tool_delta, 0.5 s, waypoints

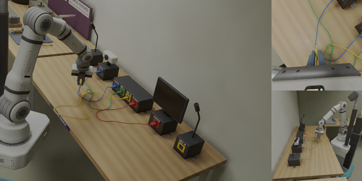R -124 946 1634, -3 95 30, 99 0 11, 11. Base. Camera 1027, 10 49 86, 98 -20 0

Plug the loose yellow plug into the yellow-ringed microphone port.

R362643459486499542489 B500500500
